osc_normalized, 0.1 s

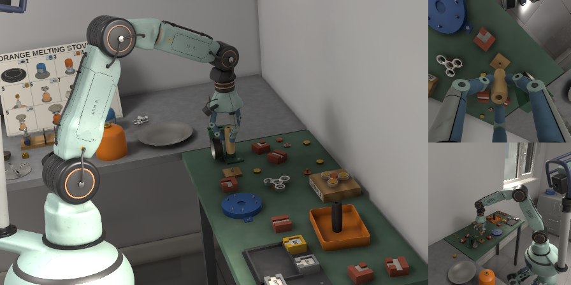R 411 -241 133, 0 0 -100, 68 73 0, 21, tips 0 -19 146, 16 9 147, -16 9 146. Base. Camera -1299 -1098 1050, 79 42 -44, 43 -90 -9

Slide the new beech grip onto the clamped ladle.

[0.010, 0.013, 0.141, 0.000, -0.001, 0.014, 0.91, 0.000, 0.013, -0.006, -0.012, -0.006, -0.013, 0.019, -0.006, -0.013, 0.000, 0.000, 0.000]
